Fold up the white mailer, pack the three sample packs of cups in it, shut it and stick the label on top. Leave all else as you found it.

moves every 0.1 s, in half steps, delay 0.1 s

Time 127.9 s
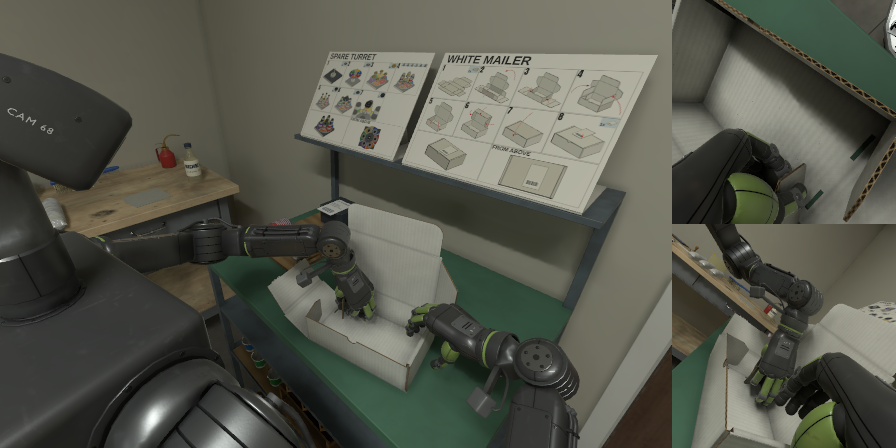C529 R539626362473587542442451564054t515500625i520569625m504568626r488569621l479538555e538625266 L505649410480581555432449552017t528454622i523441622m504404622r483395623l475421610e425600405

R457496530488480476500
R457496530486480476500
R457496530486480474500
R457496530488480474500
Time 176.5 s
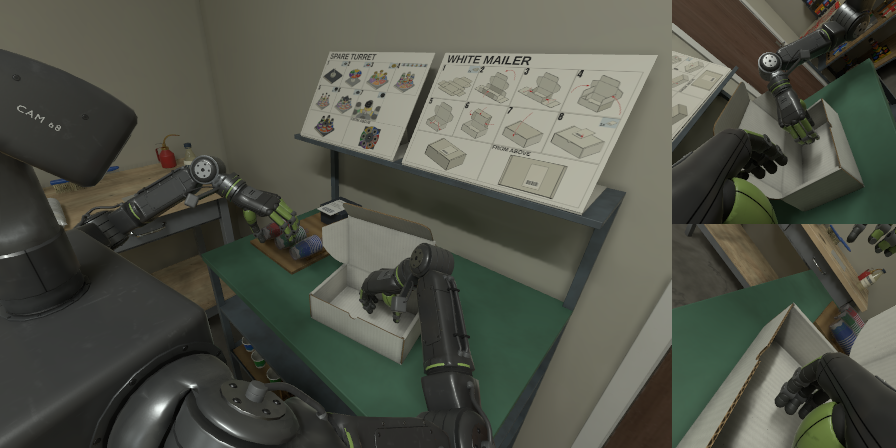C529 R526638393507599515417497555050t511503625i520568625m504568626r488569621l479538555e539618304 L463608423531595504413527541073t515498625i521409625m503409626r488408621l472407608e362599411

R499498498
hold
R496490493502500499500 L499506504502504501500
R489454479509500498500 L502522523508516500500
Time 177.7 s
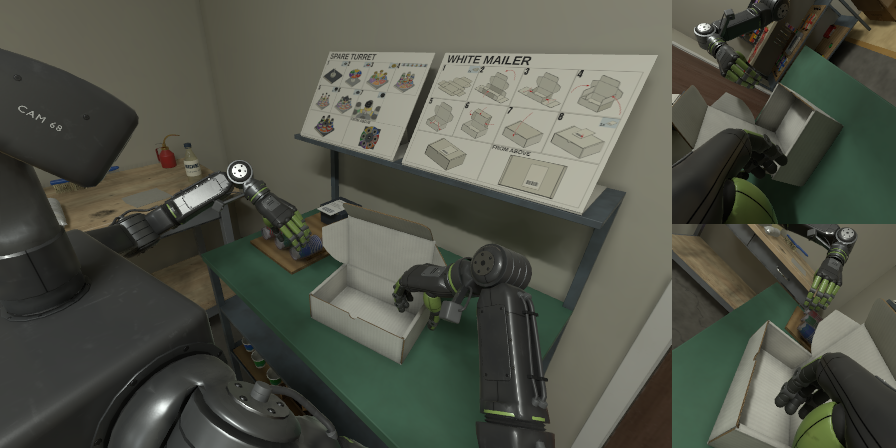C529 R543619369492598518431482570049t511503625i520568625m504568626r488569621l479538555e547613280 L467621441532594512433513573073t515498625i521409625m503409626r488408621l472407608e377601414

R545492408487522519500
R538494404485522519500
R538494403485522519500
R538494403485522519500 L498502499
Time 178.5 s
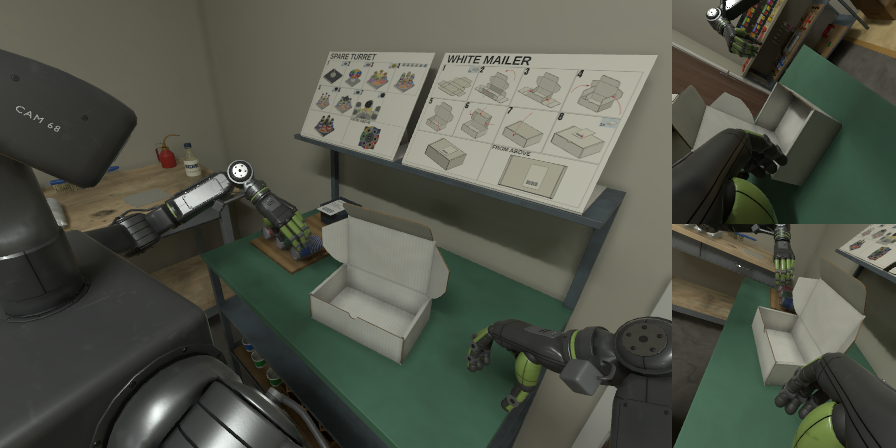C529 R561615328467594505464483592049t511503625i520568625m504568626r488569621l479538555e545603247 L467621441532594513432513573073t515498625i521409625m503409626r488408621l472407608e377601414

hold
hold
R492502498500500500500
hold
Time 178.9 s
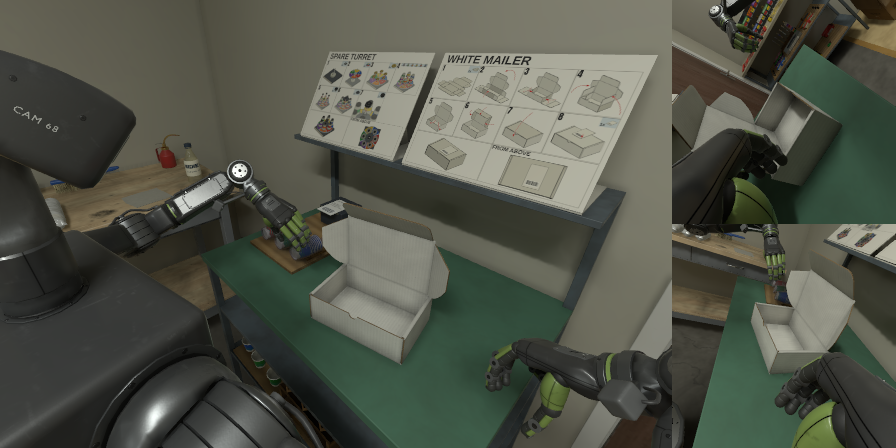C529 R563615324465593503466484593049t511503625i520568625m504568626r488569621l479538555e545603246 L467621441532594513432513572073t515498625i521409625m503409626r488408621l472407608e377601414

hold
Ri500501500
Rt501498500i500508502m500503500r500501501
Rt502493500i500520503m499514502r500508502l501497508
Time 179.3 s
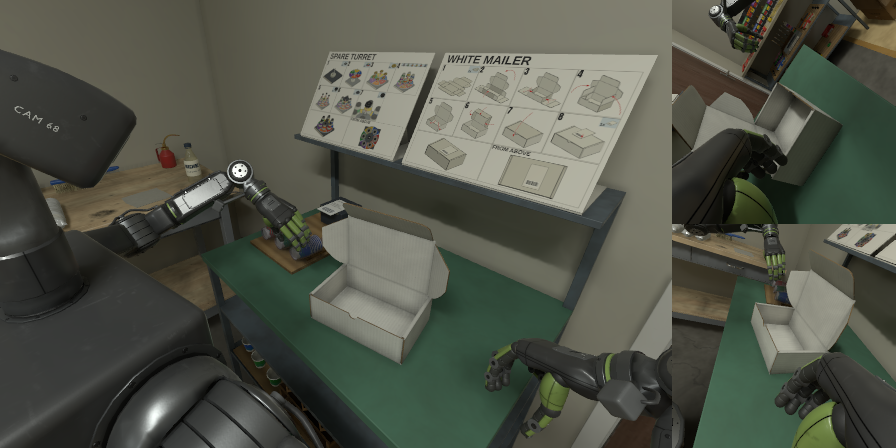C529 R563615324464593503467484593050t511503625i520569625m504568626r488569621l479538555e545603246 L467621441532594513432513573073t515498625i521409625m503409626r488408621l472407608e377601414

Rt503488499i501531500m500523502r500519503l501501533
Rt503487498i501528497m500527501r500525502l497529552
Ri501517496m500525498r500522500l491562540
Rm500516497r500518497l491559515
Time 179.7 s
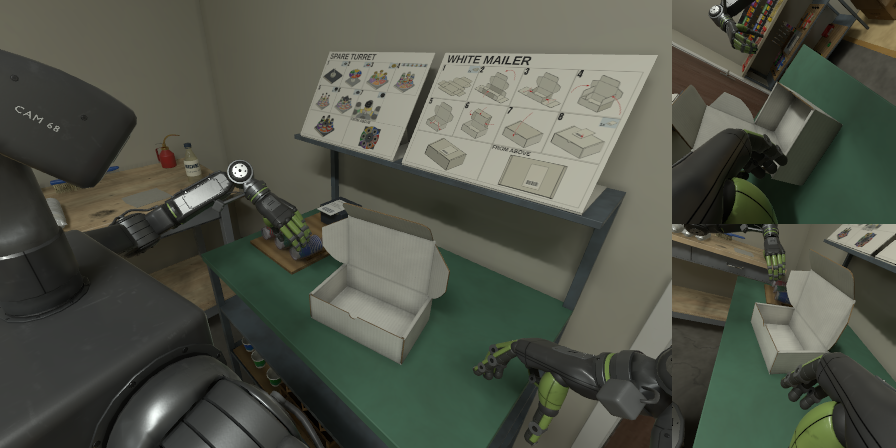C529 R563615324465593503467484593093t514490624i521601626m504595628r488592625l478550602e545603246 L467621441532594513432513572073t515498625i521409625m503409626r488408621l472407608e377601414

Rr500512497l496539494
hold
Rl500507496 B502501500
B509507500
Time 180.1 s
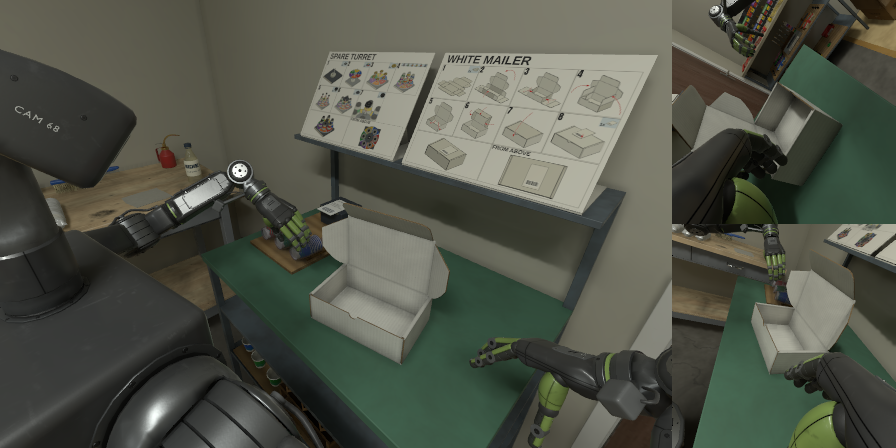C529 R563615324465593503467484593096t515488623i521606624m504606625r488607622l472603603e545603246 L467621441532594513432513572073t515498625i521409625m503409626r488408621l472407608e377601414

Rl500502499 B520516500
Rl501499501 B532525499
Rl501499501 B540531499
R493498513l500499500 B544534500
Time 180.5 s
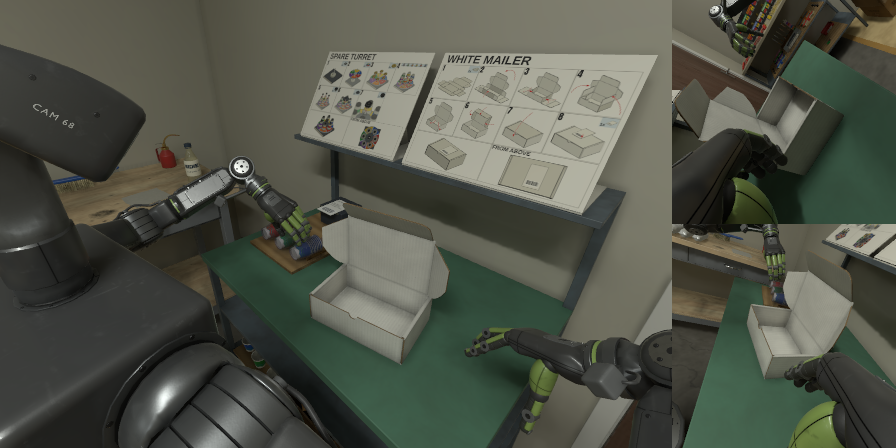C529 R562615335464593504467483593096t515488623i521606624m504606625r488607622l472604603e544603263 L467621451532594513433513573073t515497625i521409625m503409626r488408621l472407608e377601429

R494498509l499501499 B543533500
B537529500
B527521500
B513510500
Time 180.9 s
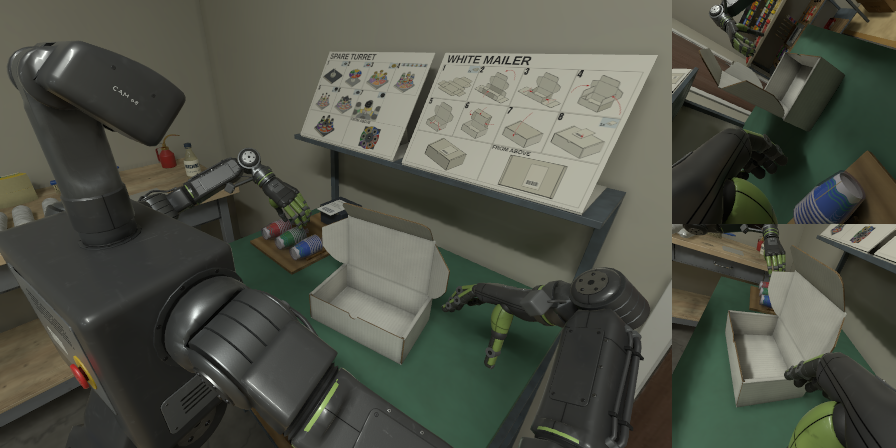C529 R559615360465594503467484593096t515488623i521606624m504606625r488607622l472601604e543603283 L464622476532594512433514573073t515498625i521409625m503409626r488408621l472407608e376601450

L512494487502502501500
R509502488 L509494488
hold
hold
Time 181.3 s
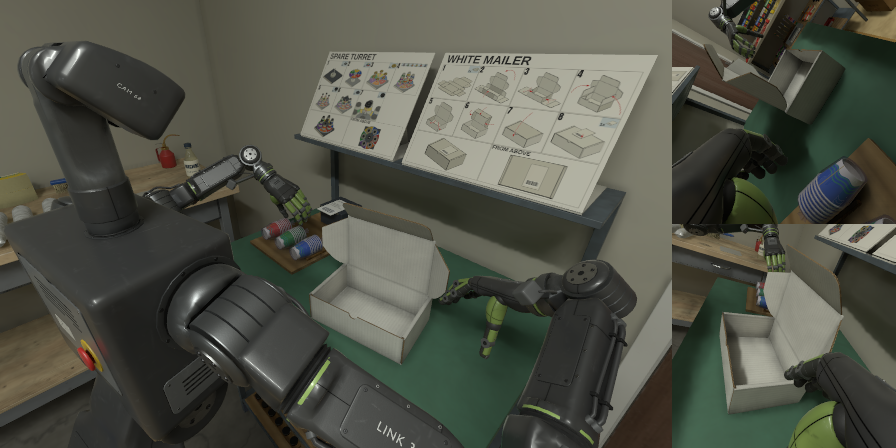C529 R561615359464593504467483593096t515488623i521606624m504606625r488607622l472601604e543603284 L466621476532594513433513573073t515497625i521409625m503409626r488408621l472407608e378600451

hold
hold
hold
hold
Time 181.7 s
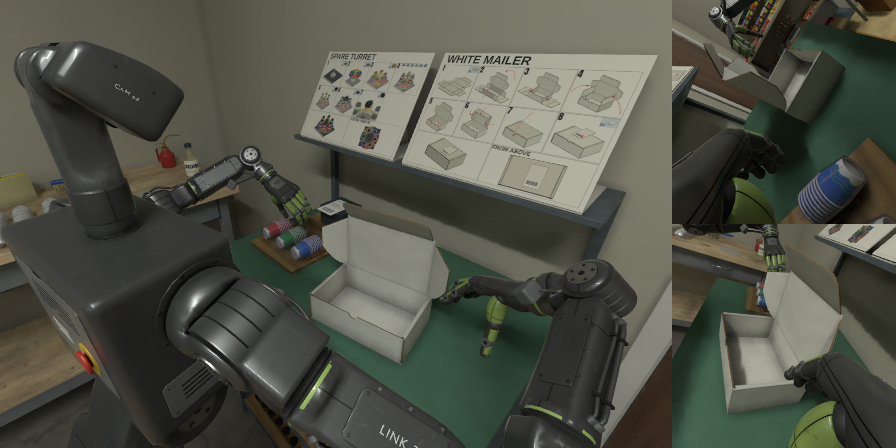C529 R560615361464593504467484593096t515488623i521606624m504606625r488607622l472601604e543603285 L465622478532594512433513573073t515498625i521409625m503409626r488408621l472407608e378600451

hold
Rt500501500i500499500m500498500r500499500l500501500 L503500497
Rt500511501i500488501m500487500r500488500l500489505 L526514496500504500500
Rt500515501i500487501l500490505 L552530493500506500500
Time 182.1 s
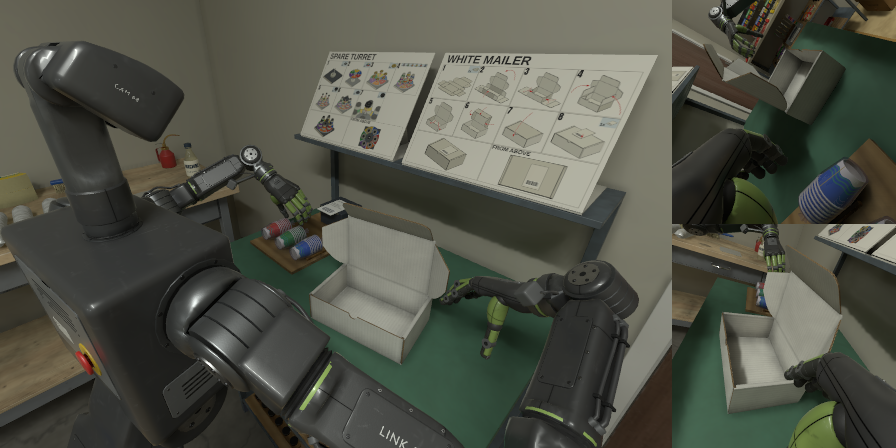C529 R560615360464593504467484593096t515489623i521604625m504605625r488606622l472601604e543603285 L466622477532594513433513573073t515498625i521409625m503409626r488408621l472407608e380601451

Rt500515501i500487500m500488500r500489500l500491504 L556540490500506500500
Rt500513500i500488500m500488500r500488500l500488501 L544544491
Rt500513500i500488500m500488500r500488500l500488500 L522554495
Rt500512500i500488500m500488500r500488500 L503560497
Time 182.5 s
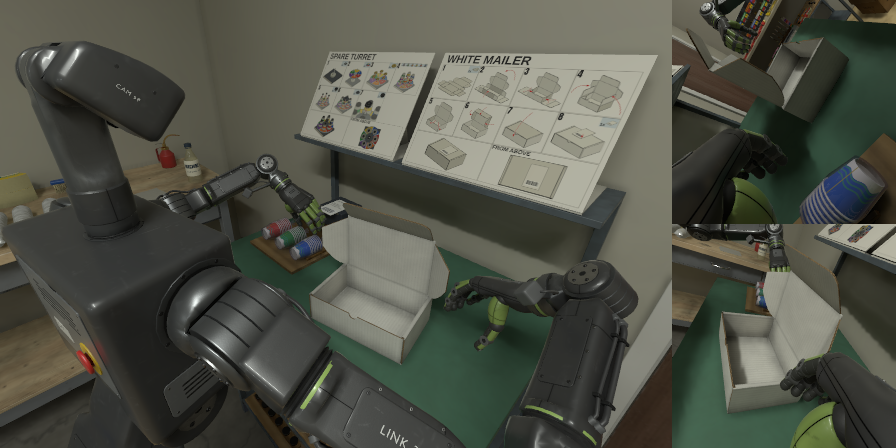C529 R561615360464593504467484593064t515508624i521586625m504587625r488589622l473584610e543603285 L478632475533594511436513576073t515497625i521409625m503409626r488408621l472407608e389605450

Rt500502500i500499500m500499500l499500500 L496552499
Rt501505500i500497500m500499500r500493500l500499500 L498540499
R498498499t500498500i500499500m500499500 L498536499
Rt500503500i500496500l500498500 L499534498
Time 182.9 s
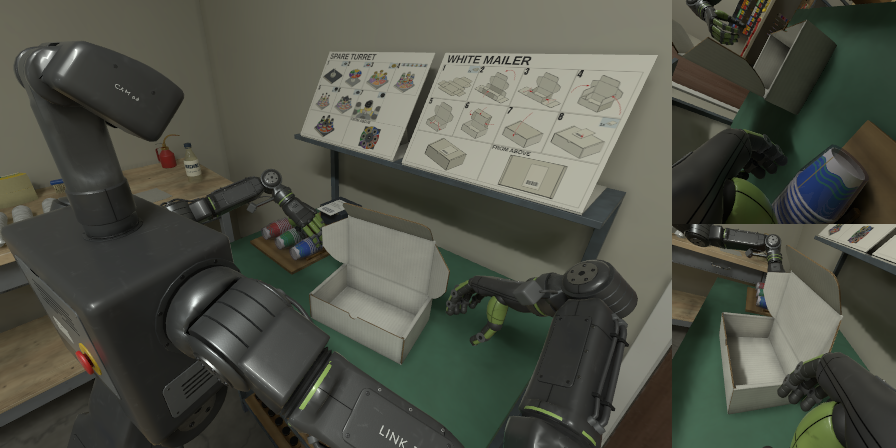C529 R560615360465593504467484593050t515516624i521579625m504582625r488578622l473579609e543603285 L478643475533594511436513576073t515498625i521409625m503409626r488408621l472407608e389609447

Rm500496500 L499520498
Rt500504500m500499500 L496506499
Rt501508499i500496500m500498500
Rt500502500i500499500
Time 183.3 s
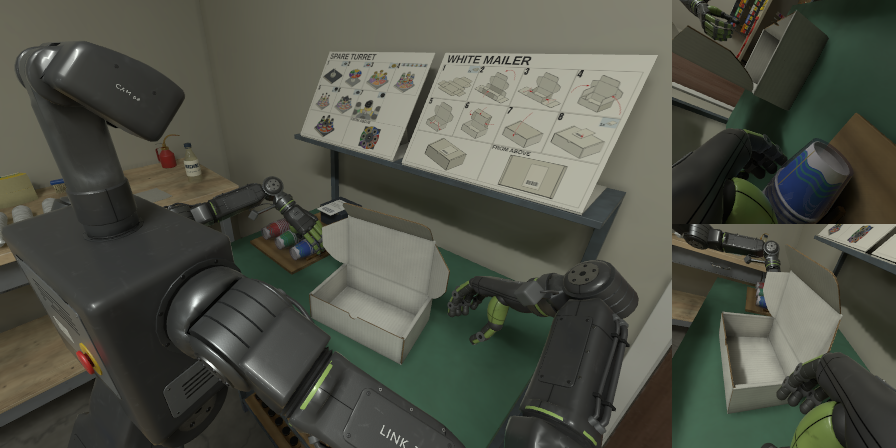C529 R560615360464593504467484593044t515518624i521576625m504578625r488576622l472578609e543603285 L478647475533594511436513576073t515498625i521409625m503409626r488408621l472407608e389610447

Rt500498500m500498500 L498498499
hold
R496496499i500501500
R496494499
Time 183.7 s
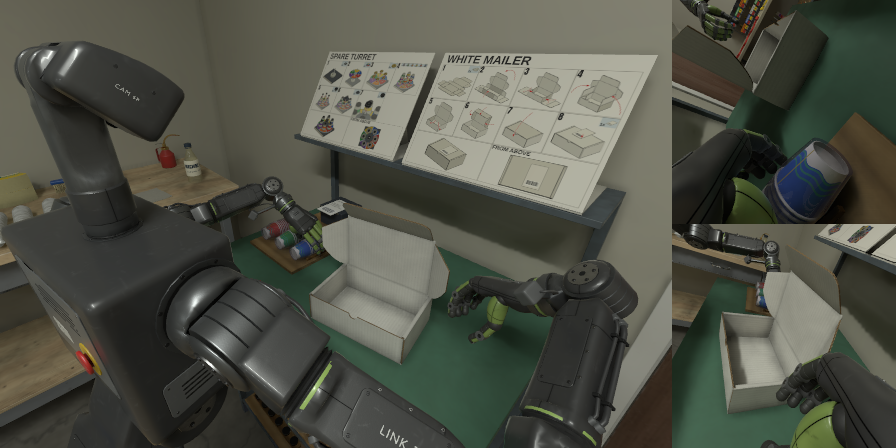C529 R560615360464593504467484593043t515518624i521575625m504576625r488576622l472578609e543603285 L478647475533594511436513576073t515498625i521409625m503409626r488408621l472407608e389610447

hold
hold
L496498499500502500500
hold
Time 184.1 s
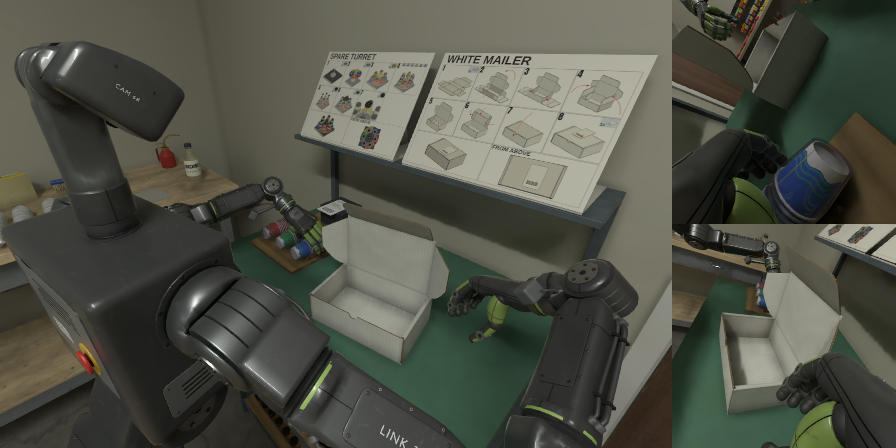C529 R560615360464593504467484593043t515518624i521576625m504576625r488576622l472578609e543603285 L478647475533594511436513576073t515498625i521409625m503409626r488408621l472407608e390610447

L498498499t500496500i500506501m501505500r500506500l500505501
hold
Lt500496500i500505500m500505500r500505500l500505501
Lt500496500i500503500m500505500r500505500l499501499
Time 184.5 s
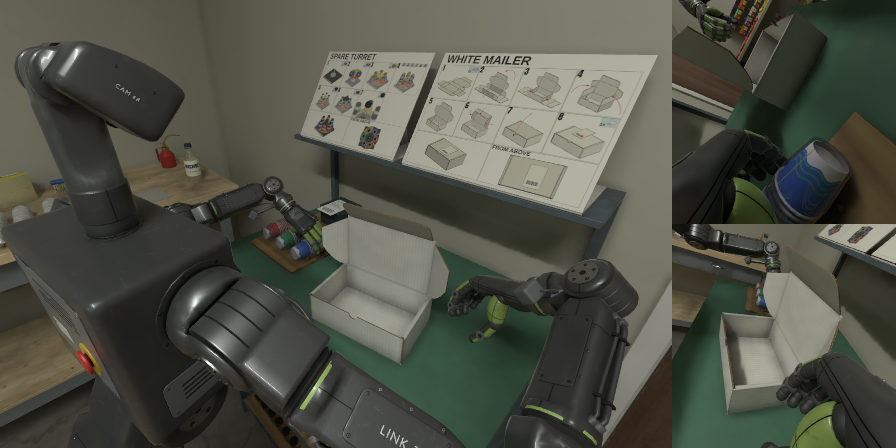C529 R560615360464593504467484593043t515518624i521576625m504576625r488576622l472578609e543603285 L478647475533594511437513576066t515494625i521414626m504413626r488414621l473414610e390610447

Lt500496500i500503500m500505500r500505500l499499499
Lt500496500i500504500m500505500r500505500l499497498
Lt500501500i500504500m500506500r500505500l499497498
Li500504500m500506500r500505500l499496498
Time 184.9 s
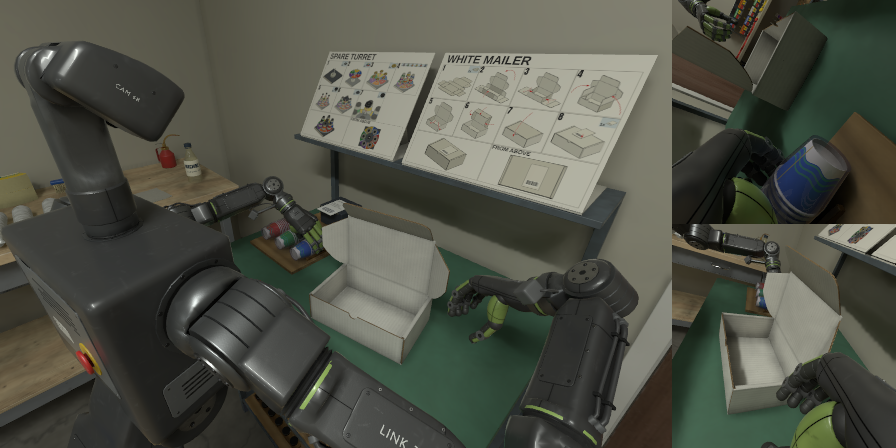C529 R560615360464593504467484593043t515518624i521576625m504576625r488576622l472578609e543603285 L478647475533594511437513576058t515491625i521418626m504419626r488419621l473418611e390610447

Li500505500m500506500r500505500l499492498
Li500505500m500501500r500505500
Li500506500r500505500
Li500506500r500505500
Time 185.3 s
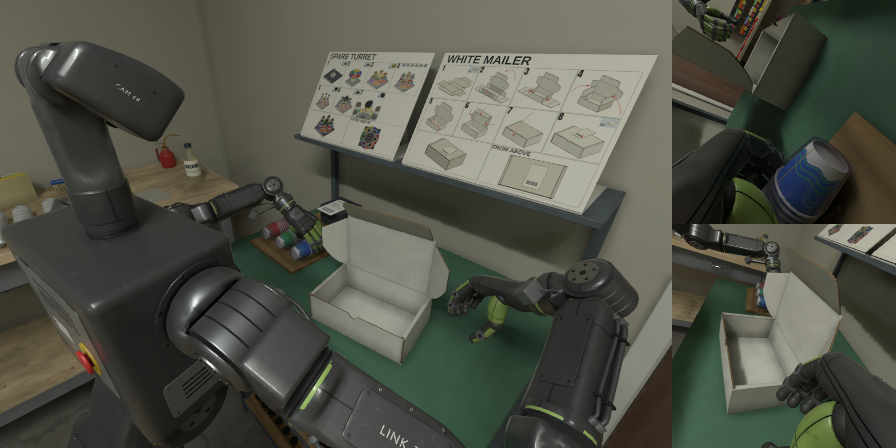C529 R560615360464593504467484593043t515518624i521576625m504576625r488576622l472578609e543603285 L478647475533594511437513576055t515494625i521424626m504424626r488426621l473411609e390610447

Lt500496500i500502499m500502499
Lt500490500i500502499m500504499r499500500
Lt500485500i500504499m500505499r500501500
hold
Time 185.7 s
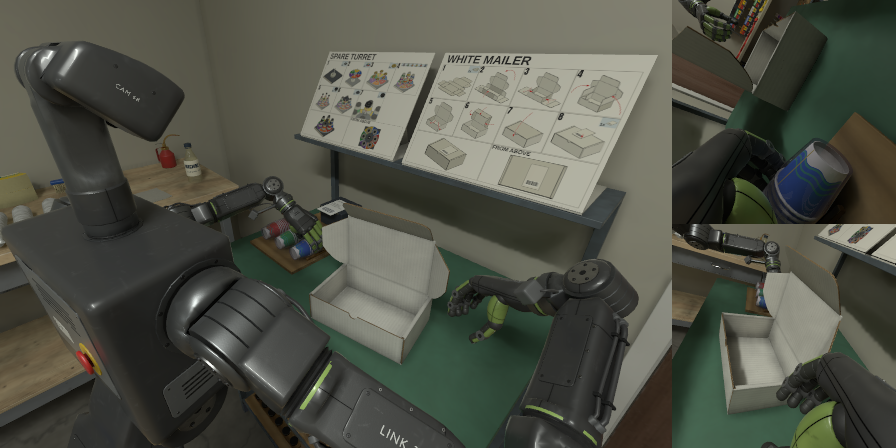C529 R560615360464593504467484593043t515518624i521576625m504576625r488576622l472578609e543603285 L478647475533594511437513576053t516493625i521425625m504425625r487428622l472410609e390610447

L496486499t500487499i500507499m500504499
L496464501
L496448501t500489499m500504499r500503499
L496446501t499490499
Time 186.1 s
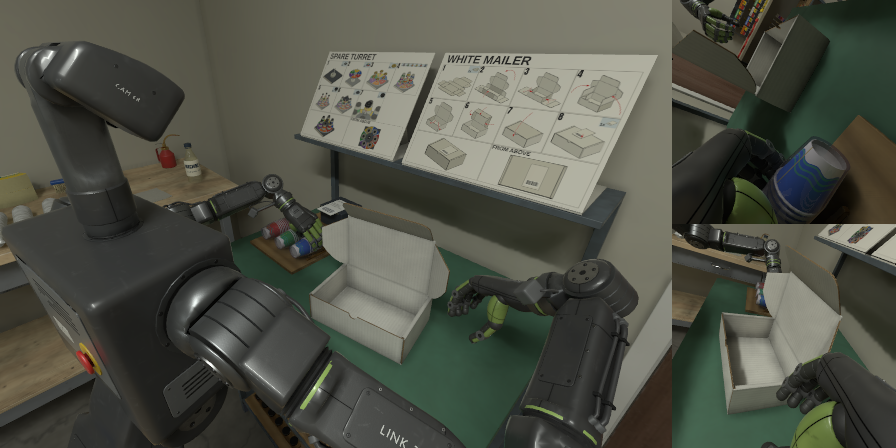C529 R560615360464593504467484593043t515518624i521576625m504576625r488576622l472578609e543603285 L478642475533594511437513576049t516490625i521426625m504426625r488428622l472410609e389608448

L490438489e489474511
L485424469e474474512
L481426445501498498500
L481448425499494498500
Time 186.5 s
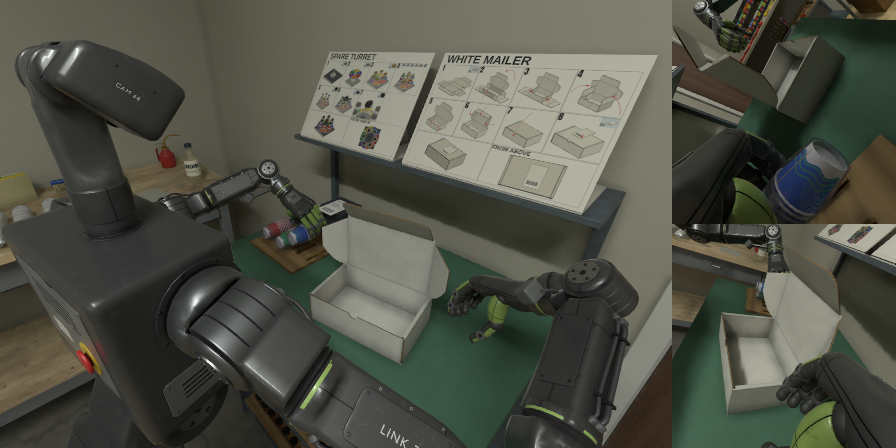C529 R560615360464593504467484593043t515518624i521576625m504576625r488576622l472578609e543603285 L476628471533594512436513576048t515490624i521427625m504427625r487429621l472410609e384603450

L480470412495488495500
L482488404493486494500
L483496398493484494500
L484496396493484494500
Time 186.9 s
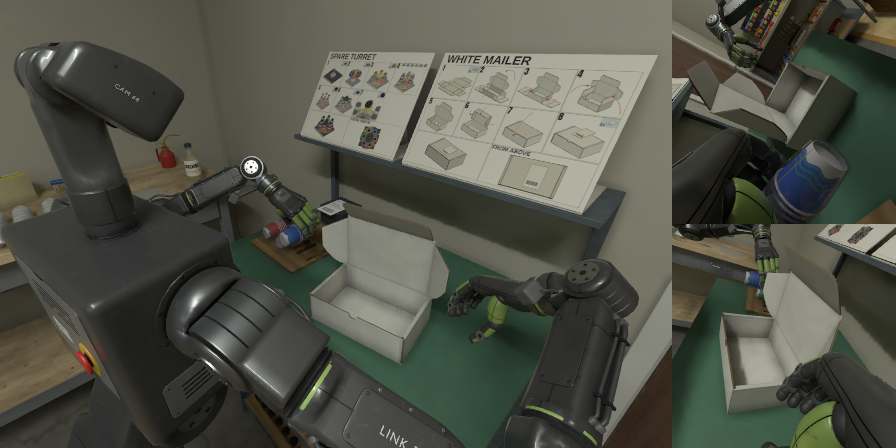C529 R560615360464593504467484593043t515518624i521576625m504576625r488576622l472578609e543603285 L472623452535593512430517570048t515490624i521427625m504427625r487429621l472410609e372607447

L484496396494484492500
L484496396494484492500
L493498401491484494500
L508498409492488492500
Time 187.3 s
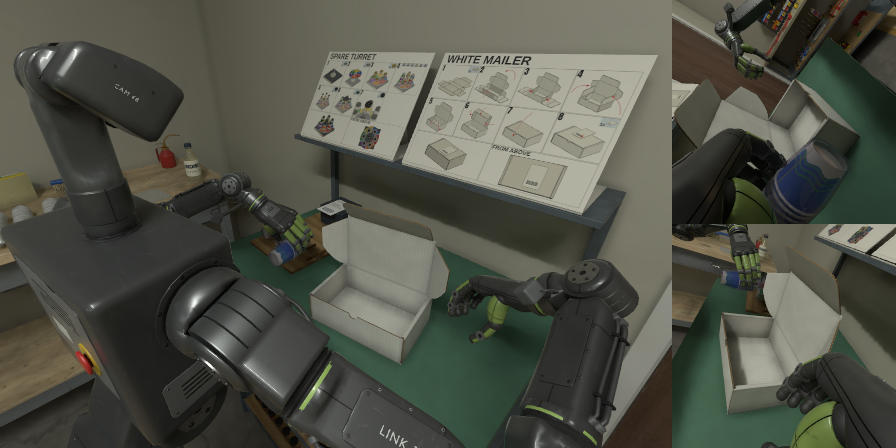C529 R560615360464593504467484593043t515518624i521576625m504576625r488576622l472578609e543603285 L470622429538592513423523559048t515490624i521427625m504427625r487429621l472410609e365611444

L533498424490492489500
L562500438489496487500
L580502449489500487500
L584504450490502485500
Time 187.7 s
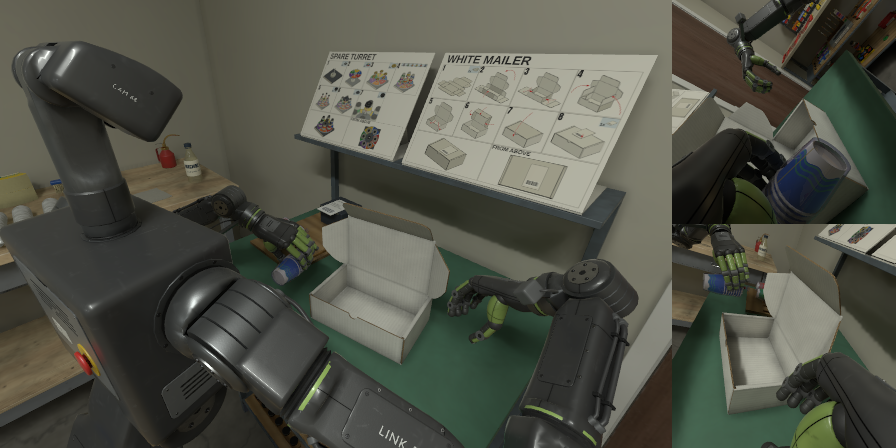C529 R560615360464593504467484593043t515518624i521576625m504576625r488576622l472578609e543603285 L480622414544589509422533553048t515490624i521427625m504427625r487429621l472410609e378620441

L585502454491500487500
L585502458496500493500
L592500466497500495500
L595502471
